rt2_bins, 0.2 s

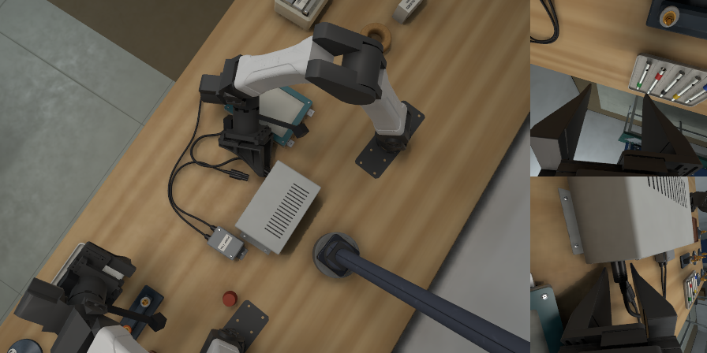R 245 -50 36, -49 63 -61, -7 66 74, 33. L 331 315 119, 45 -18 -87, 1 98 -20, 75. Camera 145 82 991, 9 -12 -99, -78 -63 1

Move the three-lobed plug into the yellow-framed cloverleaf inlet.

0 129 129 128 129 128 127 229 128 128 128 128 128 128 0
